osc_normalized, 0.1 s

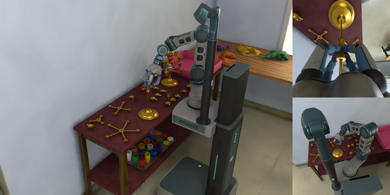R 412 81 245, 15 39 -91, -44 85 29, 13, tips 0 -15 157, 15 0 157, 0 16 158, -17 0 158. Base. Camera -710 1617 1273, 51 -69 -51, -80 -60 0

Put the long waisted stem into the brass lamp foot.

[0.002, -0.002, -0.093, 0.031, -0.006, -0.005, 1.00, 0.000, 0.000, 0.000, 0.009, 0.000, 0.010, 0.000, 0.000, 0.000, 0.000, 0.000, 0.000, 0.000, 0.000, 0.000]
